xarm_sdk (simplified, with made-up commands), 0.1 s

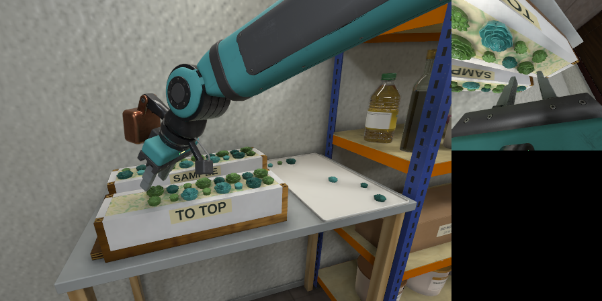R 639 570 129, 39 46 -80, -76 65 0, 41. Camera 184 507 334, 92 -20 -33, -23 -97 -5
arm.set_servo_cartesian([638.6, 569.7, 128.9, -179.9, 36.9, -130.2])
arm.set_gripper_position(317)

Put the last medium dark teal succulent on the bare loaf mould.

arm.set_servo_cartesian([636.1, 550.9, 148.5, -179.9, 35.5, -132.2])
arm.set_gripper_position(306)
